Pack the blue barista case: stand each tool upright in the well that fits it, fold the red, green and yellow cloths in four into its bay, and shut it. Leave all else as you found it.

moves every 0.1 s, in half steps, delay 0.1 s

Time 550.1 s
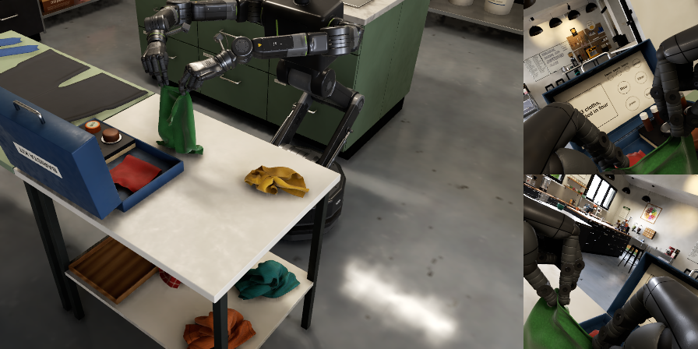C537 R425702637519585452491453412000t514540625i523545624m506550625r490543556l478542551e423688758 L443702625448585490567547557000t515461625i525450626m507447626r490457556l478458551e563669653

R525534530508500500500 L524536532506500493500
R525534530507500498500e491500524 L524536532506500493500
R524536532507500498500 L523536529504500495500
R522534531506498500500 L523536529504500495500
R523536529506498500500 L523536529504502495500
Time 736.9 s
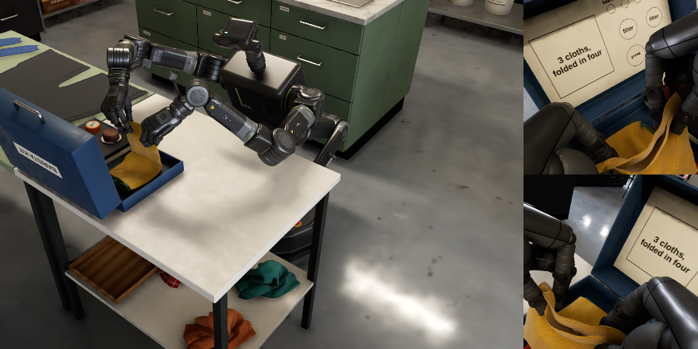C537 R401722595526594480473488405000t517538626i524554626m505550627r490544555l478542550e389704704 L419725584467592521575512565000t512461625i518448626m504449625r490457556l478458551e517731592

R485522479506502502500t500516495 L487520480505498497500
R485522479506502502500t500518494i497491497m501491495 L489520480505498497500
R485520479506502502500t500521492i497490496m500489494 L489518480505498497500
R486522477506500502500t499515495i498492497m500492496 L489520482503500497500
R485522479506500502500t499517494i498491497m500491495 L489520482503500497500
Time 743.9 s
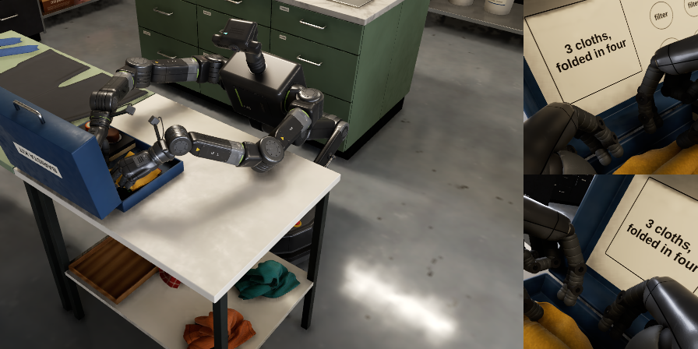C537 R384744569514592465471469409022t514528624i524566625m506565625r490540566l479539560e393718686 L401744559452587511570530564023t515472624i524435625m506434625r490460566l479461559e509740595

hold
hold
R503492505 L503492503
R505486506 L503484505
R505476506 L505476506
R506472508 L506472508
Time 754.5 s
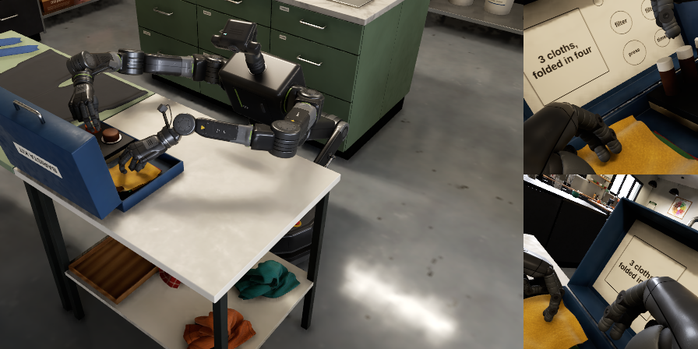C537 R376722599526588461503459409022t514528624i524566625m506565625r490540566l479539560e382718708 L404745578455589502572534561032t515477624i524430625m506430626r490460566l479461559e523722590

L511498512
L511496512
L510500509
L507498506
hold
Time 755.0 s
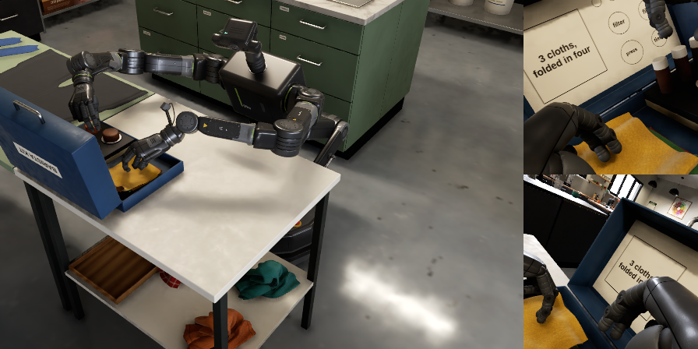C537 R376722599526588461503459409022t514528624i524566625m506565625r490540566l479539560e382718708 L406745580455589502572534561032t515477624i524430625m506430626r490460566l479461559e525721590

hold
hold
hold
L502500501
hold
L503500503
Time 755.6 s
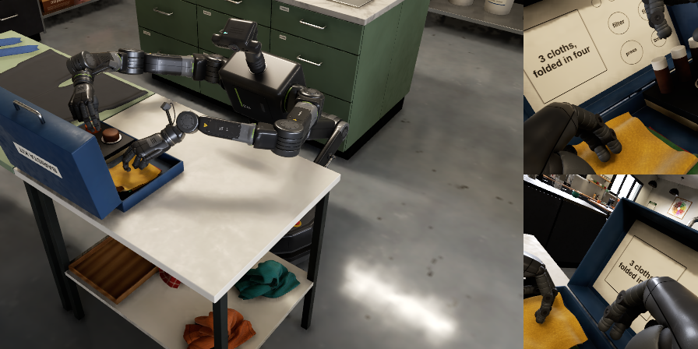C537 R376722599526588461503459409022t514528624i524566625m506565625r490540566l479539560e382718708 L406745581455589502572534560032t515477624i524430625m506430626r490460566l479461559e525721590

L506500508
L509500511
L511498512
L511498512
L511496512
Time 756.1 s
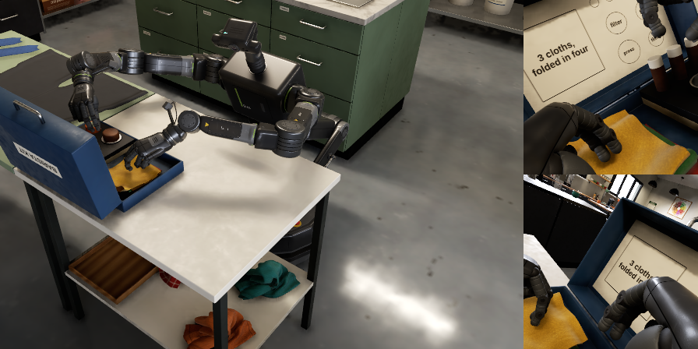C537 R376722599526588461503459409022t514528624i524566625m506565625r490540566l479539560e382718708 L408746583455589502572535560032t515477624i524430625m506430626r490460566l479461559e526721589

L511498512
L509498511
hold
hold
hold
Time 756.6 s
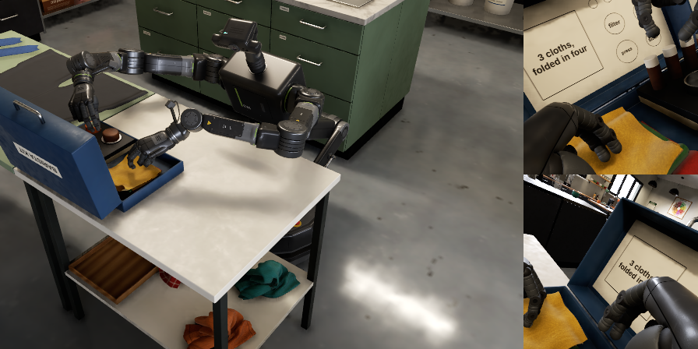C537 R376722599526588461503459409022t514528624i524566625m506565625r490540566l479539560e382718708 L409746585455589502572535561032t515477624i524430625m506430626r490460566l479461559e527721589

R504496501499504502500t501496500i500504500m500504500 L504488501
R506496502497508503500 L503476503
R508494502494514505500 L501462502
R508494502492518506500 L501456502
R508494502491520508500 L506452502e498476506
R508494500491520508500 L513454504e507476504
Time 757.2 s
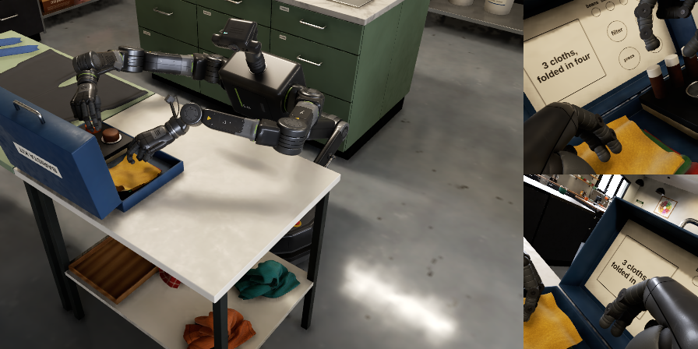C537 R376721599520588456497456410030t515524624i524569625m506569625r490540566l479539560e381717713 L409740585455589502572534560032t515477624i524430625m506430626r490460566l479461559e527718590

R510494501491522508500 L533458514499502502500e528482498
R512492503491524510500 L553462526497506503500e546488492
R513494506491526510500 L566468532497506503500e559492490
R513494504489524509500 L566468532497506503500
R513496504489524509500 L564470531499506504500
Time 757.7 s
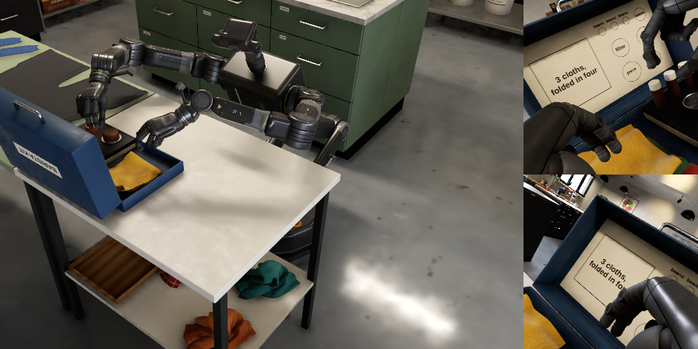C537 R377720599503585447483448416030t515524624i524570625m506569625r490540566l479539560e381713720 L418730589454589502573537558032t515477624i524430625m506430626r490460566l479461559e536713589

R513496504489524509500 L564470531497508503500
R512494503491526510500 L566468532497508503500
R511494505491526510500 L564468531497506503500
R510494503491520508500 L551476525499506504500e547492503
R508496502493516504500 L538480519e534494504
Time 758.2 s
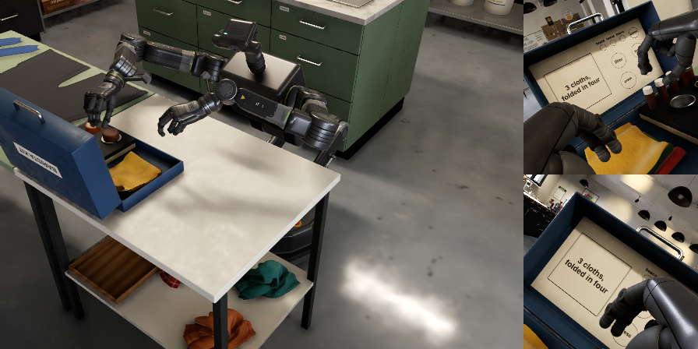C537 R380719599484579441470439426030t515524624i524570625m506569625r490540566l479539560e381711723 L434722597451587503575541553032t515477624i524430625m506430626r490460566l479461559e550712588

R504496501495508503500 L520488510
hold
hold
hold
hold
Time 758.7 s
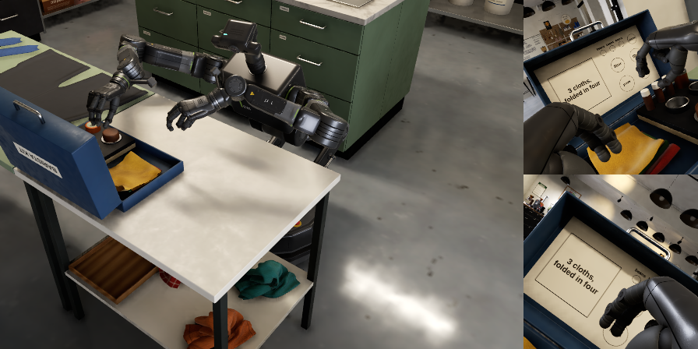C537 R380719599478576439467436431030t515524624i524570625m506569625r490540566l479539560e381712722 L439720600450586503575542551032t515477624i524430625m506430626r490460566l479461559e555711589

hold
R499498502
L500500500
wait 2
L501496502
hold
R501496502
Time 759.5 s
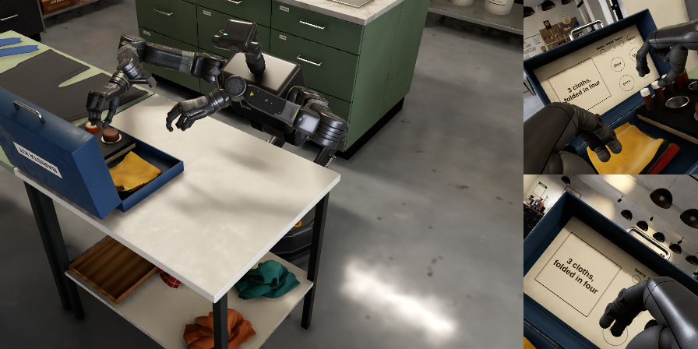C537 R380719599478576439467436431030t515524624i524570625m506569625r490540566l479539560e381712722 L439720600450586503575542551032t515477624i524430625m506430626r490460566l479461559e555711589

R503488503e501498496 L503490503498500501500e496506499
R503474503e500502494 L503476503e494508498
R505460506e502498492 L505462506e491498502
R505454506499500502500e505494491 L505456506e492490506
R505450504e509484492 L503452505e493480510
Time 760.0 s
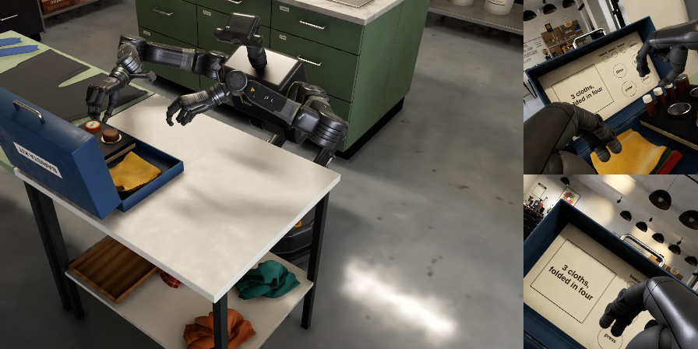C537 R380713600478576439467435431030t515524624i524570625m506569625r490540566l479539560e381711722 L439715600449586502575543551032t515477624i524430625m506430626r490460566l479461559e554711589

R503438503498500501500e513474491 L503440503499500502500e494472513
R503448503e514474494 L504448501e496472513
R500454500e514470494 L502454501e496470513
R501458498e514468496 L500458500e498468514
R502462501e514472496 L500462500e498472514
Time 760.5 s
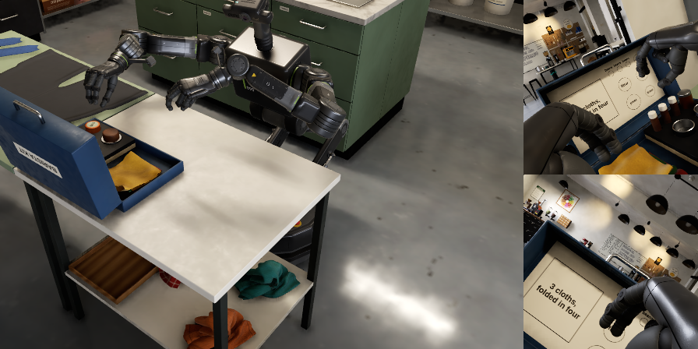C537 R380700600478575438467435432030t515524624i524570625m506569625r490540566l479539560e384705721 L440701601449586503575543551032t515477624i524430625m506430626r490460566l479461559e553704592

R501456502e516470496 L502456501e497468516
R501450502e518462497 L501450502e497462516
R502454501e516462496 L501456502e497464516
R502460501e516468496 L500460500e498468514
R500460500e516468494 L501460498e498468514
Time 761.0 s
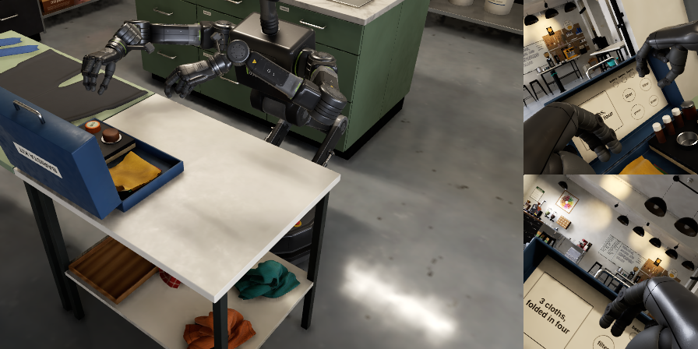C537 R381689601478575438467435432030t515524624i524570625m506569625r490540566l479539560e388696721 L440691601449586502575543551032t515477624i524430625m506430626r490460566l479461559e553694596

R502458501e516466496 L502456501e498466514
R502460501e516468496 L501460502e498468514
R502456501e517466492 L502456501e496466515
R500454500e517464492 L501454498e496464515
R502456501e516466494 L502458501e496466513
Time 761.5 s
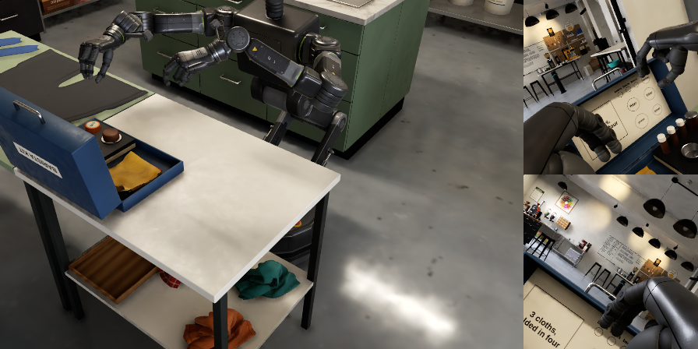C537 R380678600478576438467435432030t515524624i524570625m506569625r490540566l479539560e392687720 L439680600449586502575543551032t515477624i524430625m506430626r490460566l479461559e553686600

R502460501e517468492 L500460500e494468513
R500458500e517466492 L500456500e494466515
R500454500500500500500e517464490 L500454500e492466514
R500454500502500499500e518468489 L502454501501500498500e490468514
R500458500e518472489 L502458501e490472514
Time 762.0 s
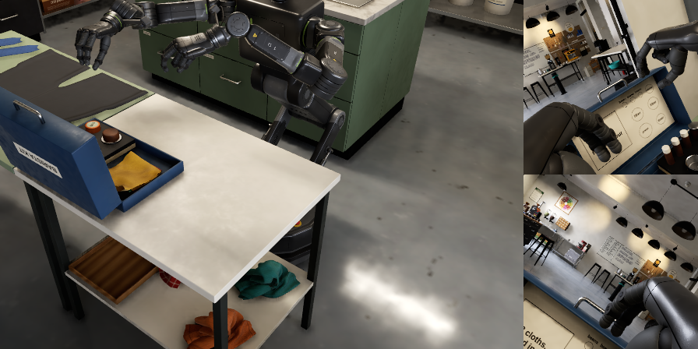C537 R380667600478576439467435431030t515524624i524570625m506569625r490540566l479539560e396678719 L439669600449586503575543551032t515477624i524430625m506430626r490460566l479461559e552677603

R501466498e517476490 L501464498e492476512
R500474500e514482494 L500474500e495484511
R502484501e511498491 L500484500e491498508
R502494501e509510490 L500494500e491508504
Le493510502
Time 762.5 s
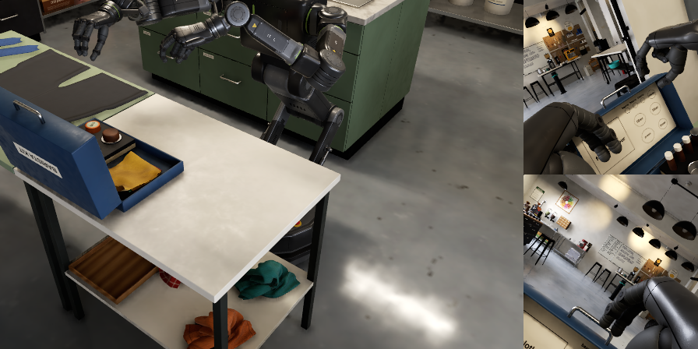C537 R380661600478576439467436431030t515524624i524570625m506569625r490540566l479539560e399673717 L439663600449586503575542551032t515477624i524430625m506430626r490460566l479461559e550672606

L502494501500500500500
L503494503
hold
hold
R501496502
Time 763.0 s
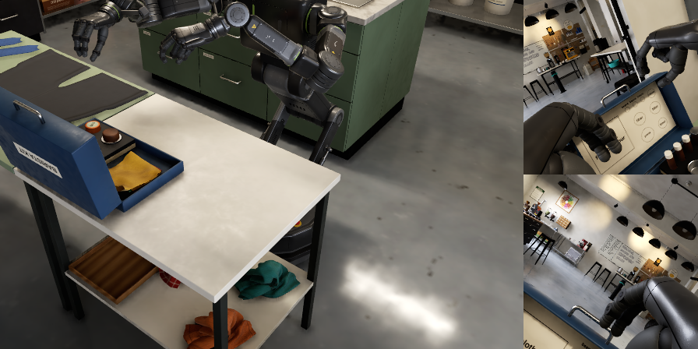C537 R380662599478576439467436431030t515524624i524570625m506569625r490540566l479539560e400674717 L439663600450586503575542551032t515477624i524430625m506430626r490460566l479461559e549673606

R498496506500502500500 B500500501
R496496507 B500500503
R495496511500502500500 B500500505
R492496514500502500500 B500500506
R489496518500504500500 B500500507
R488496521 B500500509
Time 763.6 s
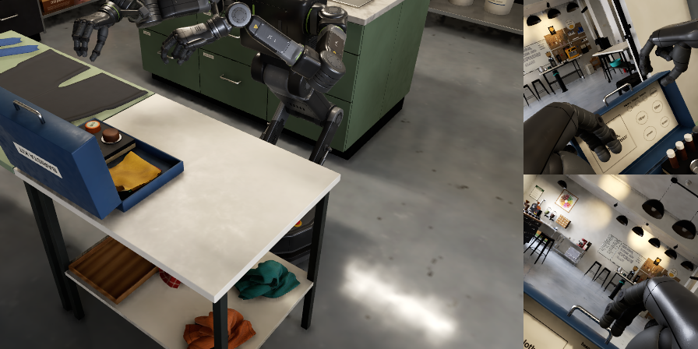C537 R379662600478577440467436431030t515524624i524570625m506569625r490540566l479539560e399675717 L440663599450586503574542552032t515477624i524430625m506430626r490460566l479461559e550673607

R485498523500504500500 B500500511
R482498526500504500500 B500500512
R480498527500506500500 B500500513
R479496529500506500500 B500500514
R476496533500506500500 B500500515
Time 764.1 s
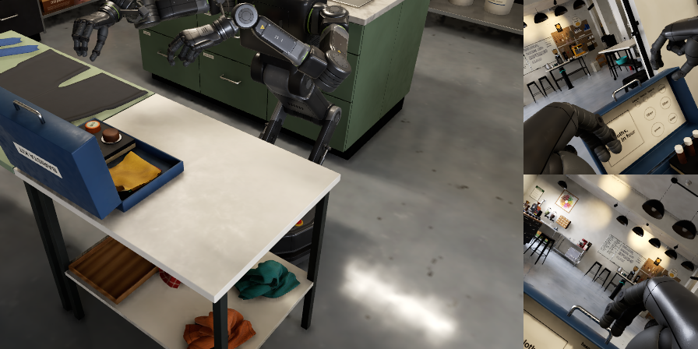C537 R379662600478577439467436431030t515524624i524570625m506569625r490540566l479539560e398675717 L445663596450586501572542555032t515477624i524430625m506430626r490460566l479461559e555673608

R473496536500506500500 B500500516
R470496539500508500500 B500500518
R469498541500508500500 B499500519
R469498543500508500500 B499500520
R466498544500508500500 B500500521
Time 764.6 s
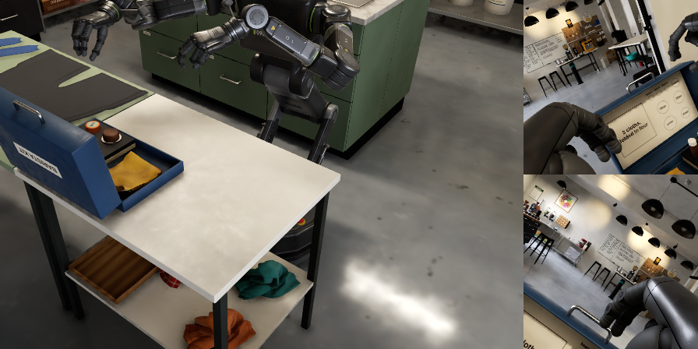C537 R379661600478577439466436431030t515524624i524570625m506569625r490540566l479539560e395676716 L453663591450586498569542559032t515477624i524430625m506430626r490460566l479461559e562673610

R466494546499510502500 B500500522
R464498546500510500500e485494537 B500500522
R463498548500510500500 B500500523
R462496551500510500500 B500500524
R462496551500510500500 B500501525
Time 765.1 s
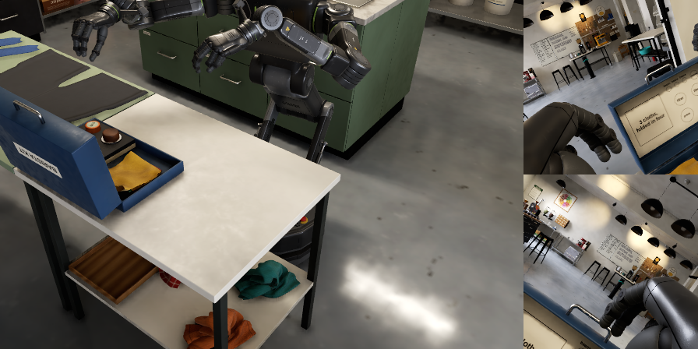C537 R379662600478576439466436431030t515524624i524570625m506569625r490540566l479539560e392677716 L464663586450586494564542564032t515477624i524430625m506430626r490460566l479461559e571673614

R462498553502510501500 B500501524
R460498553502510501500 B500500525
R460496553500510500500 B499500526
R457496554500510500500 B499500526
R459496555500510500500 B500500525
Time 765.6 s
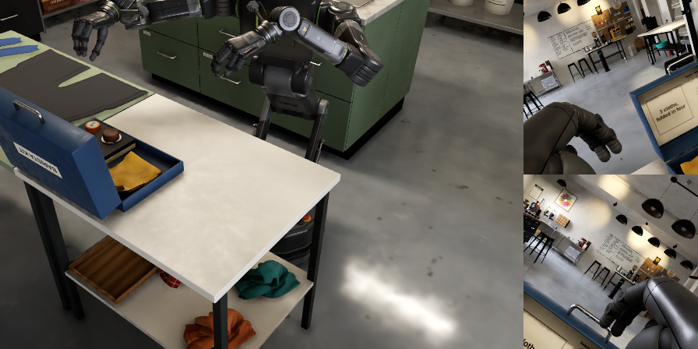C537 R379662600478577440466436431030t515524624i524570625m506569625r490540566l479539560e389677716 L477663581451586489558542570032t515477624i524430625m506430626r490460566l479461559e581673619

R459496555500510500500 B500500526
R460498553500510500500 B500500526
R460498553500510500500 B500500526
R461494555500510500500 B500500525
R459496555500512500500 B499500525
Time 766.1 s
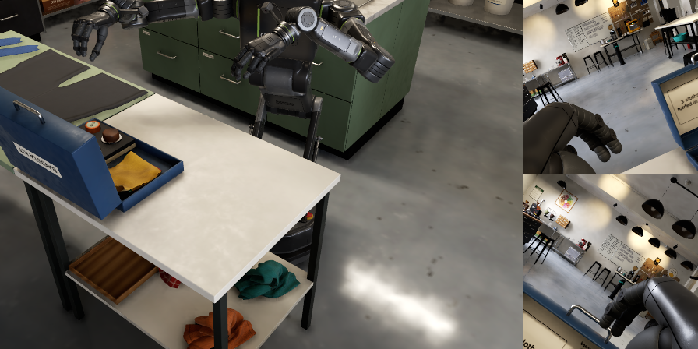C537 R379662600478576439466436431030t515524624i524570625m506569625r490540566l479539560e387676716 L491663578452586484551542575032t515477624i524430625m506430626r490460566l479461559e591673625

R462496553500510500500 B499500525
R462498551500510500500 B500500525
R463496550500510500500 B500500524
R464498546500510500500 B500500523
R466498546502510501500 B500500522
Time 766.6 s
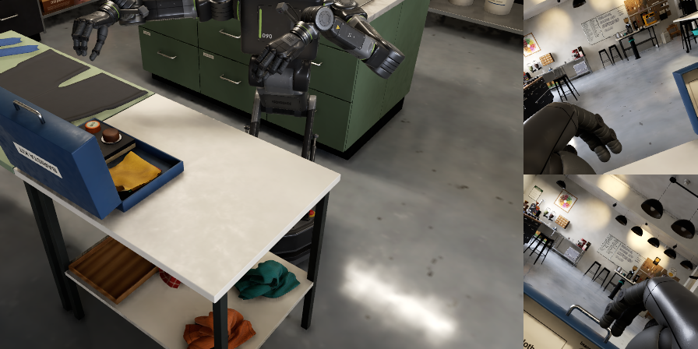C537 R379661600478576439466436431030t515524624i524570625m506569625r490540566l479539560e385674717 L504663576454586480544542579032t515477624i524430625m506430626r490460566l479461559e600673632

R466496546501508502500 B500500521
R468496545500508500500 B500500521
R469496543500508500500 B500500520
R471496542500508500500 B500500519
R472498538500508500500 B500500517
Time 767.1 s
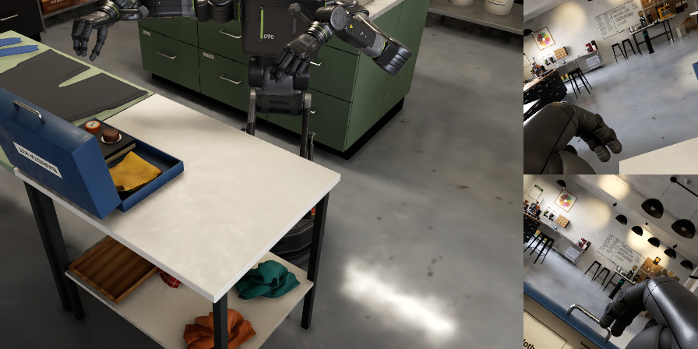C537 R379661600478577440466436431030t515524624i524570625m506569625r490540566l479539560e384670718 L516663575455586477538542583032t515477624i524430625m506430626r490460566l479461559e607673638

R475498535500506500500 B500500516
R476496533500506500500 B499500515
R478496531500506500500 B499500514
R481496530500506500500 B500500513
R482498526500504500500 B500500512
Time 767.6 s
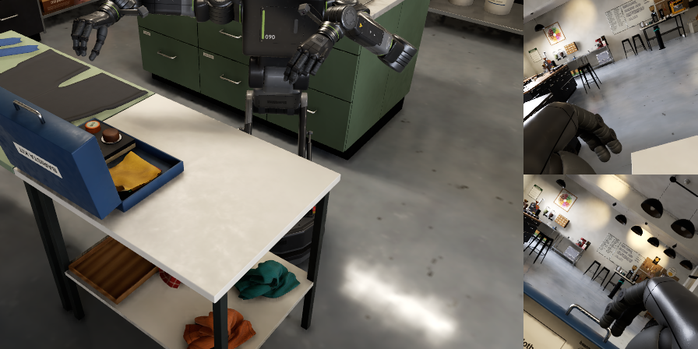C537 R379661600478577440466436431030t515524624i524570625m506569625r490540566l479539560e384666720 L525663575457586474533542585032t515477624i524430625m506430626r490460566l479461559e612673643

R486498521500504500500 B500500511
R488496519 B500500509
R491496518500504500500 B500500507
R492498512 B500500506
R495498511 B500500505
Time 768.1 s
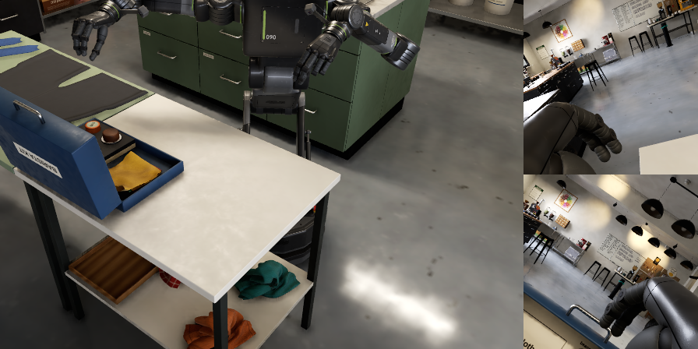C537 R379661600478577440466436431030t515524624i524570625m506569625r490540566l479539560e385663721 L530663575458586473530542586032t515477624i524430625m506430626r490460566l479461559e615673646

R496496507
R499496504
hold
hold
R495498488500502500500t500502500i500497500m500497500
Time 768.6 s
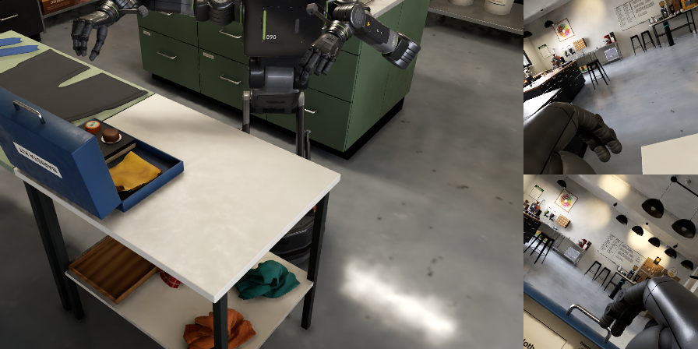C537 R379661600478577440466436431030t515524624i524570625m506569625r490540566l479539560e385662721 L531663576458586472529542586032t515477624i524430625m506430626r490460566l479461559e615673647

R485500473499504502500t500504500i500499500m500498500l500500499
R472504452499508502500t500501500l500500499
R463506439501510504500t500503500i500499500m500498500
R461506433501512504500t500510498i499494499m500494498r500501498l500501498
R460504430499512504500t499500500i499500500m500499500r500501500l500500501
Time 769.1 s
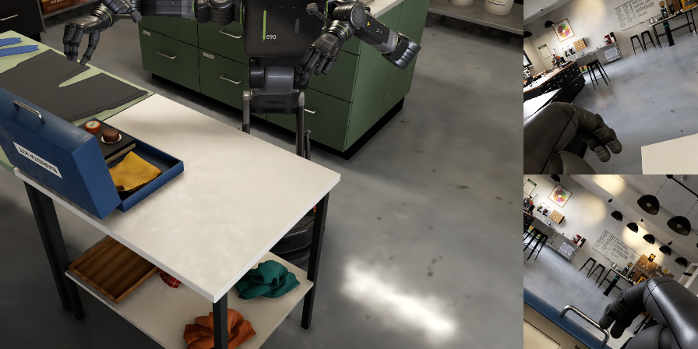C537 R373663591475577441464436432026t515527624i524568625m506567625r490540566l479539559e385668711 L531663576458586472529542586032t515477624i524430625m506430626r490460566l479461559e615673647

R461504433499512504500i500501501m500502501r500500501
R461506434499510504500
R462506439499510504500t500498501
R464510444499510504500
R467516449499508504500
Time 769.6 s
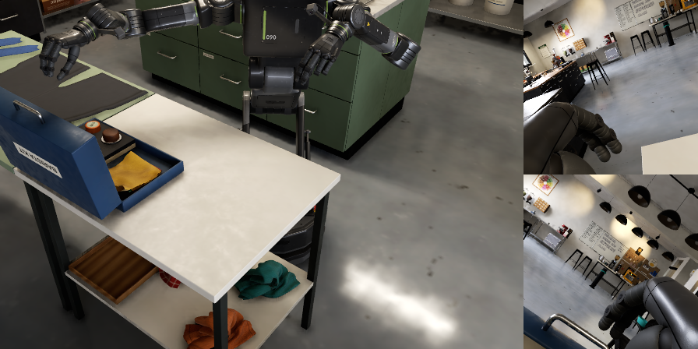C537 R362665574468576444459435436025t514527624i524567626m506567626r490540566l479539560e390676689 L531663575458586472529542586032t515477624i524430625m506430626r490460566l479461559e615673647

R468518451499506504500
R468520451499506502500
R470518454499506502500
R476514462499506502500
R483508474
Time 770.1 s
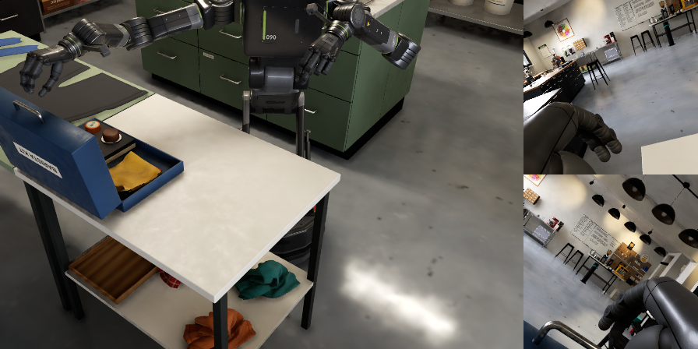C537 R353671560463576446457435438025t515527624i524567626m506567626r490540566l478539560e398677674 L531663575458586472529542586032t515477624i524430625m506430626r490460566l479461559e615673647

R493502490
R498498499
hold
hold
hold
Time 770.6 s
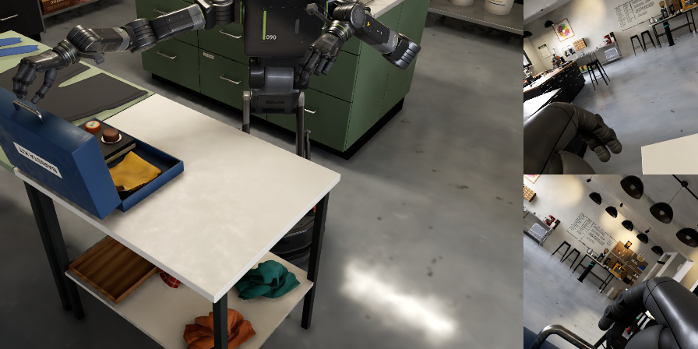C537 R351673556462576447456434439025t515527624i524567626m506567626r490540566l478539560e402676669 L531663576458586472529542586032t515477624i524430625m506430626r490460566l479461559e616673647

hold
hold
R505494504
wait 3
R501500498
R499506496
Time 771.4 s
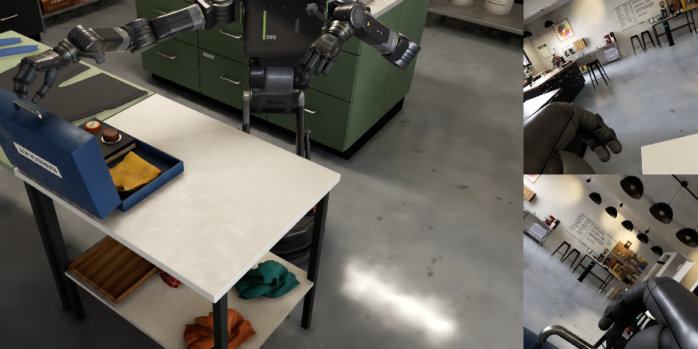C537 R351672556462576447456434439025t515527624i524567626m506567626r490540566l478539560e402676669 L531663575458586472529542586032t515477624i524430625m506430626r490460566l479461559e615673647

R496512493
R494516492
R493516490
R493516490
R496512493
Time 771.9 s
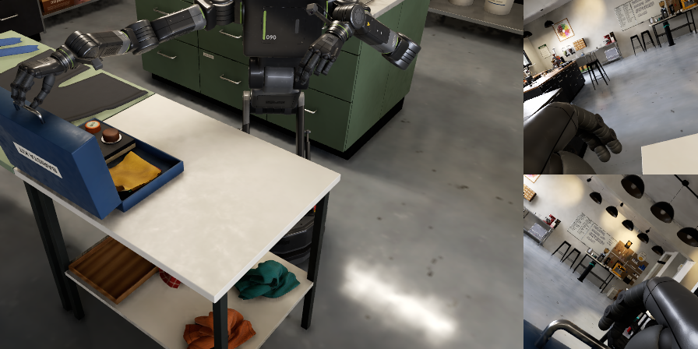C537 R349676554462576447456435439025t515527624i524567626m506567626r490540566l478539560e404676666 L531663575458586472529542586032t515477624i524430625m506430626r490460566l479461559e615673647

R497508495
hold
hold
hold
hold
Rt500503500i500496500m500497500
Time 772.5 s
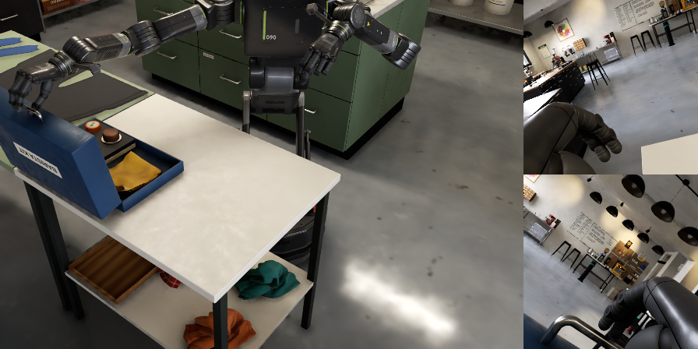C537 R348679552462576447456434439025t515527624i524567626m506567626r490540566l478539560e406676664 L531663575458586472529542586032t515477624i524430625m506430626r490460566l479461559e615673647

Rt500506500i500493500m500494500
Ri500493500
Rt500505500i500493500m500494500
Rt500504500i500493500m500494500
R501496502t500504500i500493500m500494500
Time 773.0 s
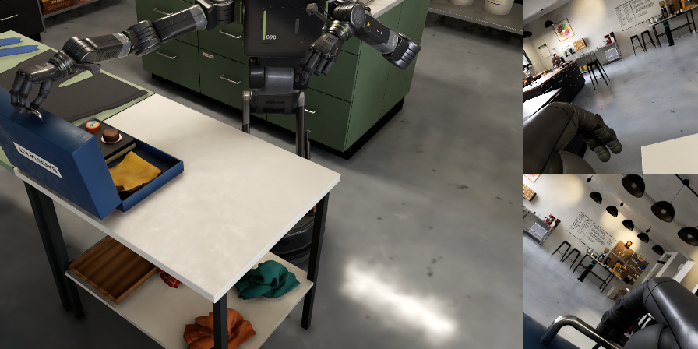C537 R348679552462576447456434439010t515534624i524558626m506559626r490540566l478539560e406676664 L531663575458586472529542586032t515477624i524430625m506430626r490460566l479461559e615673647

Rt500505500i500493499m500494499
Rt500501500m500494500
R503496503t501505498i499497499m500498499r500500499l500500499
Rt501513495i498494497m499497497r500500497l501500498
Rt502519492i497491496m499495495l501500497
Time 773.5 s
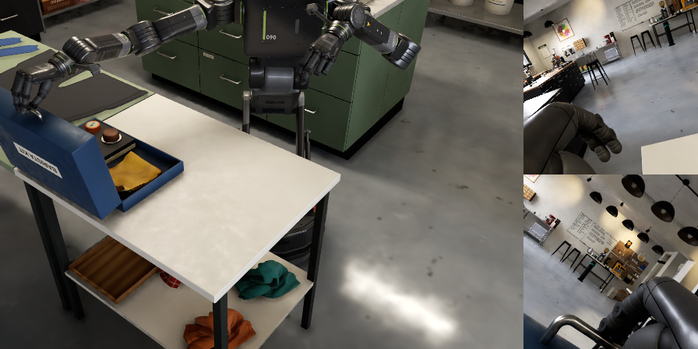C537 R348679552462576447456435439000t515536624i524552626m506552625r490540566l478539559e406676664 L531663575458586472529542586032t515477624i524430625m506430626r490460566l479461559e615673647

Rt502518493m499494496r500500497
Ri498491497m500495498r500500497l501500497
Rr500500497
Ri498491496r500500497l500500498
Rr500500497l500500498
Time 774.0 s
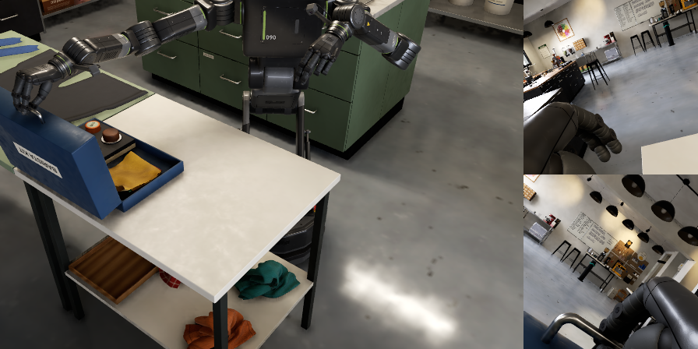C537 R348679552462576447456435439000t515539623i524550625m506549623r490540561l479539555e406676664 L531663575458586472529542586032t515477624i524430625m506430626r490460566l479461559e616673647

R505488506m500497498l500501498
R507486506r500501498l500501498
hold
hold
R509486511t501517494i498493497r499501499l500501499
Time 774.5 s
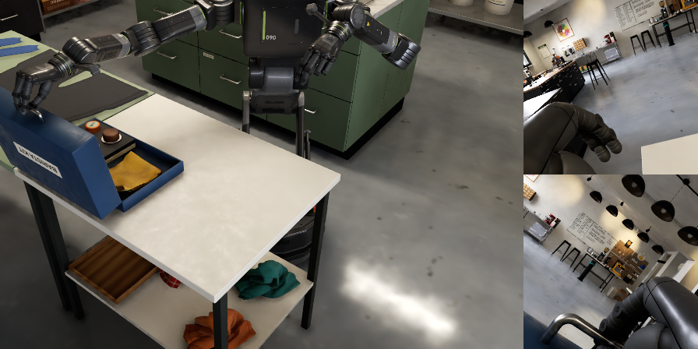C537 R348679552462576447456435439000t515538623i523549625m506549623r491541558l479540552e405676664 L531663575458586472529542586032t515477624i524430625m506430626r490460566l479461559e616673647

R513484518
R520482525500500500500e480504527
R522482531t501518493r500501499l500501499
R527482537
R533478545502500499500
